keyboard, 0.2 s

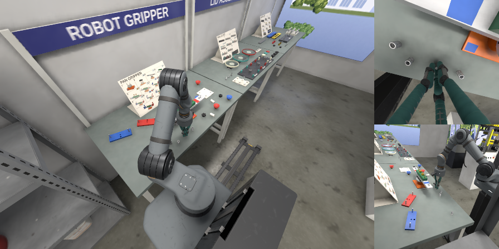R -15 768 555, 1 100 0, -32 0 95, 9. Base. Camera 793, 0 77 64, 100 0 0

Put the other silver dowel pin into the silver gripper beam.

> a4 r13 w1 e1 x8
